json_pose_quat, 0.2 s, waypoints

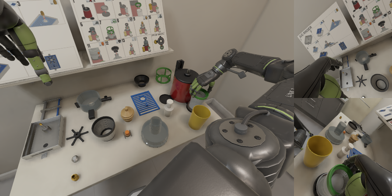R 264 -607 135, 1 0 -100, 42 91 1, 82, tips 16 -1 124, 21 95 126, 4 96 125, -13 90 121, -27 91 109. L 426 -24 455, 0 0 -100, -100 0 0, 96, tips 15 12 123, 21 -106 124, 4 -106 125, -13 -107 122, -28 -104 102. Base. Head -40 46. Camera 83 -56 605, 53 -45 -72, -64 -77 0
{"right": {"position": [0.264, -0.607, 0.135], "rotation": [0.003, 0.213, 0.977, 0.003], "gripper": 0.082, "thumb": [0.016, -0.001, 0.124], "index": [0.021, 0.095, 0.126], "middle": [0.004, 0.096, 0.125], "ring": [-0.013, 0.090, 0.121], "little": [-0.027, 0.091, 0.109]}, "left": {"position": [0.426, -0.024, 0.455], "rotation": [0.001, 0.708, -0.707, -0.001], "gripper": 0.096, "thumb": [0.015, 0.012, 0.123], "index": [0.021, -0.106, 0.124], "middle": [0.004, -0.106, 0.125], "ring": [-0.013, -0.107, 0.122], "little": [-0.028, -0.104, 0.102]}, "base": [0.000, 0.000, 0.000], "head": [-0.698, 0.798]}

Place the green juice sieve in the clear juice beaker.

{"right": {"position": [0.263, -0.607, 0.127], "gripper": 0.067, "thumb": [0.016, 0.012, 0.125], "index": [0.021, 0.089, 0.127], "middle": [0.005, 0.091, 0.125], "ring": [-0.013, 0.089, 0.122]}, "left": {"position": [0.426, -0.023, 0.455]}, "head": [-0.690, 0.789]}
